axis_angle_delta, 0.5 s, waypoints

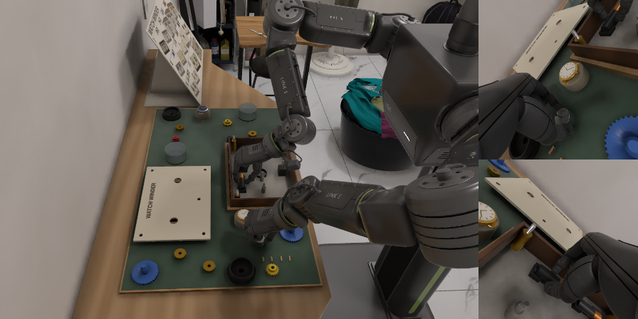R 485 0 854, 20 0 -98, 98 -2 20, 7, tips 13 25 104, 13 50 106, 5 37 54, -9 35 49, -18 34 45. L 457 180 848, 0 0 -100, -94 35 0, 11, tips 13 -23 104, 13 -55 105, 6 -38 54, -8 -35 48, -18 -35 44. Base. Camera 552 685 1539, -6 -74 -67, -100 6 3

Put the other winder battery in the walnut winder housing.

right position: -1.6 -0.1 1.3; rotation: 0.20 0.98 0.04 1.1; gripper: 0.8; thumb: 0.0 0.1 0.0; index: -0.1 0.3 0.0; middle: 0.0 -0.1 0.4; ring: 0.0 -0.1 0.4; little: 0.0 -0.1 0.3
left position: 0.0 0.0 0.0; gripper: 0.0; thumb: 0.0 -0.8 -0.2; index: 0.1 0.8 -0.2; middle: 0.0 0.0 0.0; ring: 0.0 0.0 0.0; little: 0.0 0.0 0.0
base: 0.0 0.0 0.0
